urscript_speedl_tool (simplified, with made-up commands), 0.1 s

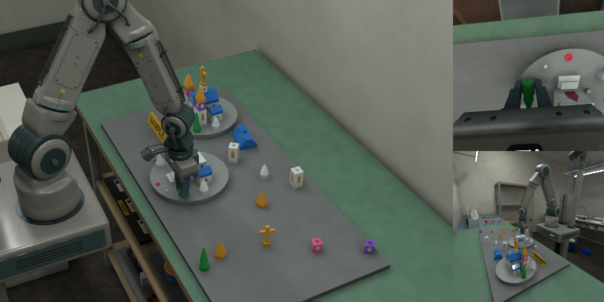R -118 1176 1368, 1 100 0, -45 0 89, 24. Base. Camera 2052, 0 61 79, 100 0 0

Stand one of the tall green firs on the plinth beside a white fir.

speedl(in_tool([0.001, -0.004, 0.027, 0.00, 0.00, 0.00]), a=5)
rq_move(254)
set_base([0.000, 0.000, 0.00])
